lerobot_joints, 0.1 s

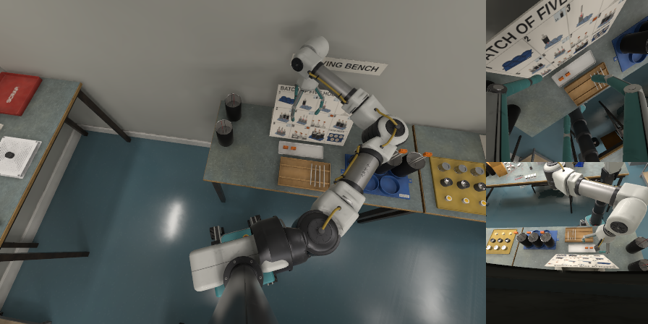R joints 88 60 -82 92 94 -106 -151, 542 -421 281, -21 -2 -98, -98 -7 21, 116, tips 0 -65 199, 56 32 199, -55 32 199. Torso joints 439. Base. Camera 38 -19 1158, 35 -9 -93, -24 -97 0
{"j1.pos": 87.8, "j2.pos": 59.7, "j3.pos": -82.4, "j4.pos": 91.7, "j5.pos": 94.3, "j6.pos": -105.9, "j7.pos": -150.9, "grip.pos": 66, "thumb_x.pos": 0.0, "thumb_y.pos": -64.8, "thumb_z.pos": 199.4, "index_x.pos": 55.6, "index_y.pos": 32.2, "index_z.pos": 199.4, "middle_x.pos": -55.4, "middle_y.pos": 32.0, "middle_z.pos": 199.4, "t1.pos": 439.0, "forward.pos": 0.0, "left.pos": 0.0, "turn_left.pos": 0.0}

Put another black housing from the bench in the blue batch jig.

{"j1.pos": 87.6, "j2.pos": 60.1, "j3.pos": -82.3, "j4.pos": 91.4, "j5.pos": 94.3, "j6.pos": -105.5, "j7.pos": -151.6, "grip.pos": 66, "thumb_x.pos": 0.0, "thumb_y.pos": -64.6, "thumb_z.pos": 199.0, "index_x.pos": 55.7, "index_y.pos": 32.0, "index_z.pos": 199.2, "middle_x.pos": -55.8, "middle_y.pos": 32.1, "middle_z.pos": 199.4, "t1.pos": 439.0, "forward.pos": 6.0, "left.pos": 31.3, "turn_left.pos": 2.9}
